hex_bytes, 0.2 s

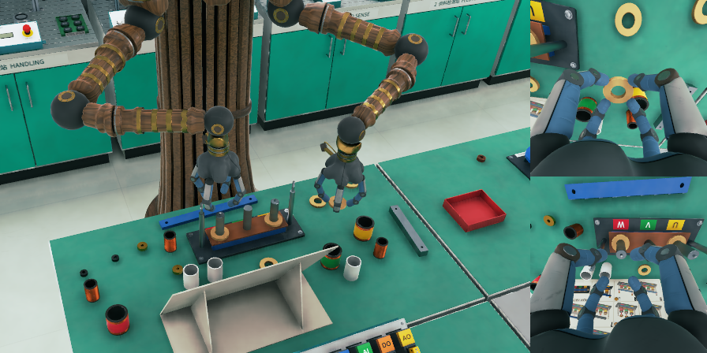R -70 1272 1366, 0 100 0, 93 0 -37, 63, tips 0 -41 178, 42 0 178, 0 42 179, -42 0 178. L 315 1357 1471, 0 100 0, 21 0 98, 55, tips 0 37 178, 37 0 178, 0 -37 179, -36 0 178. Base. Camera 1478, 4 65 76, 100 -6 0

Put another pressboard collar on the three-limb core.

781735668800800800AAB8007FD8008058078008008088007FB8008009106506C27FC7F784CBE0800800800800800800800800800800800800800800800
